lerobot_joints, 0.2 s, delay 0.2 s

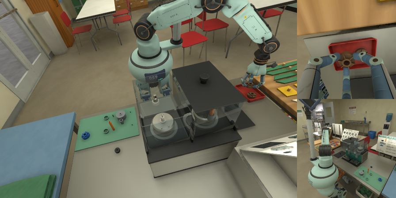R joints -56 59 71 -10 45 101, 314 524 776, 1 0 -100, 79 -62 1, 37, tips 0 -26 146, 23 13 146, -23 13 146. Torso joints 269. Base. Camera 868 -132 1418, -71 5 -70, 21 97 -15
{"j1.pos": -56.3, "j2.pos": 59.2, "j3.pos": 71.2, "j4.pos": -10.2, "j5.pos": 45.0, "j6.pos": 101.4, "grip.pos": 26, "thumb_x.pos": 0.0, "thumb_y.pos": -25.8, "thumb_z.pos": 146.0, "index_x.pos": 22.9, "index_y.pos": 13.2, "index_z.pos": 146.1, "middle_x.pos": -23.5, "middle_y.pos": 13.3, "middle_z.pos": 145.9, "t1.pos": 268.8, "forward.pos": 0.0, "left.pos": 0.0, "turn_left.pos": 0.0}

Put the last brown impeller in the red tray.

{"j1.pos": -56.1, "j2.pos": 61.7, "j3.pos": 70.2, "j4.pos": -9.7, "j5.pos": 43.6, "j6.pos": 100.9, "grip.pos": 15, "thumb_x.pos": 0.0, "thumb_y.pos": -15.7, "thumb_z.pos": 142.4, "index_x.pos": 9.3, "index_y.pos": 5.6, "index_z.pos": 140.2, "middle_x.pos": -12.0, "middle_y.pos": 6.5, "middle_z.pos": 141.6, "t1.pos": 268.8, "forward.pos": -0.2, "left.pos": 0.0, "turn_left.pos": 0.0}
